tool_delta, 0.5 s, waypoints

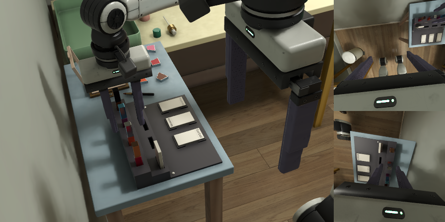R -137 577 599, 0 100 0, -95 0 -30, 47. L 91 380 371, 0 100 0, -34 0 94, 128. Base. Camera 691, -6 68 73, 100 9 0

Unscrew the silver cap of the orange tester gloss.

R499500522500500500461 L500500500
